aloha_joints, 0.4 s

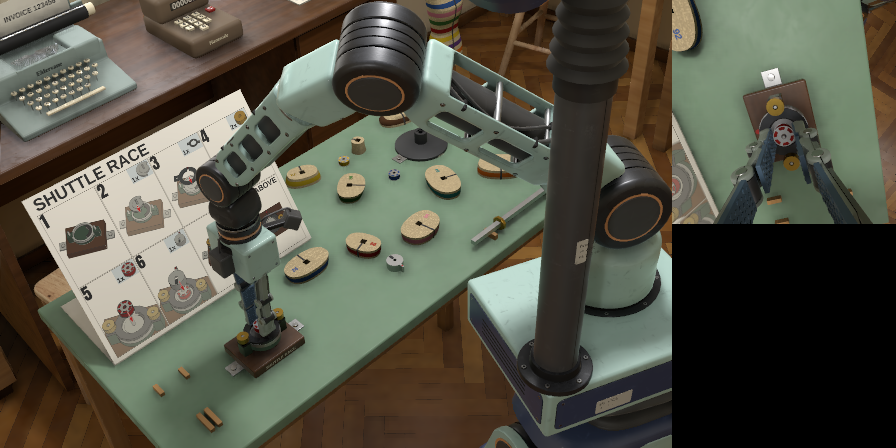R joints -82 46 -31 101 33 42 101, 290 432 72, 0 0 -100, -92 -38 0, 23. Torso joints 405. Base. Camera -658 535 1042, 74 -19 -65, -33 -94 -10
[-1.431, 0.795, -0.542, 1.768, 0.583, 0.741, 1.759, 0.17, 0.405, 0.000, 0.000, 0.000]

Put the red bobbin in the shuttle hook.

[-1.426, 0.807, -0.533, 1.767, 0.590, 0.729, 1.755, 0.14, 0.405, 0.000, 0.000, 0.000]
